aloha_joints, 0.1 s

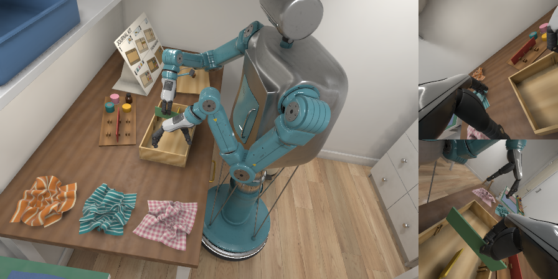R joints 31 38 -30 118 67 -81 -27, 404 -145 125, 0 0 -100, 29 96 0, 0, tips 16 40 124, 21 54 125, 4 52 125. L joints 19 -8 -28 134 -19 -115 16, 400 92 179, -1 0 -100, -100 0 1, 96, tips 15 12 123, 21 -106 124, 4 -106 125. Torso joints 336. Base. Camera 465 742 853, -20 -69 -70, -98 15 14
[0.340, -0.131, -0.490, 2.331, -0.325, -2.010, 0.275, 1.00, 0.015, 0.012, 0.123, 0.021, -0.106, 0.124, 0.004, -0.106, 0.125, 0.546, 0.669, -0.527, 2.052, 1.173, -1.410, -0.469, 0.00, 0.016, 0.040, 0.124, 0.021, 0.054, 0.125, 0.004, 0.052, 0.125, 0.336, 0.000, 0.000, 0.000]

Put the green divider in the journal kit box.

[0.340, -0.131, -0.489, 2.331, -0.325, -2.010, 0.275, 1.00, 0.015, 0.012, 0.123, 0.021, -0.106, 0.124, 0.004, -0.106, 0.125, 0.541, 0.666, -0.531, 2.044, 1.166, -1.403, -0.473, 0.00, 0.016, 0.057, 0.117, 0.020, 0.044, 0.121, 0.005, 0.044, 0.121, 0.336, 0.000, 0.000, 0.000]
